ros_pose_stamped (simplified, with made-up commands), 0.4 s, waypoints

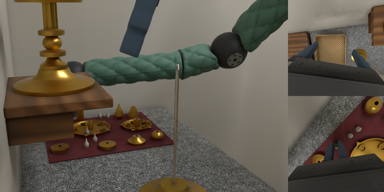R 946 -504 792, 31 -14 -94, -42 -91 0, 14. L 803 141 1154, 35 5 -93, -19 -97 -13, 110. Base. Camera 876 545 1205, -20 -94 -27, -98 21 0
right_pose: {position: {x: 0.9457, y: -0.5038, z: 0.7917}, orientation: {x: 0.962, y: -0.210, z: 0.169, w: 0.035}}
right_gripper: {position: 0.0143}
left_pose: {position: {x: 0.8034, y: 0.1412, z: 1.1545}, orientation: {x: -0.978, y: 0.105, z: -0.175, w: 0.046}}
left_gripper: {position: 0.1100}
base: {forward: 0.0000, left: 0.0000, turn_left: 0.000}

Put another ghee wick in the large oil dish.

right_pose: {position: {x: 0.9012, y: -0.5334, z: 0.8258}, orientation: {x: 0.958, y: -0.229, z: 0.168, w: 0.038}}
right_gripper: {position: 0.0124}
left_pose: {position: {x: 0.8029, y: 0.1413, z: 1.1548}, orientation: {x: -0.978, y: 0.105, z: -0.175, w: 0.047}}
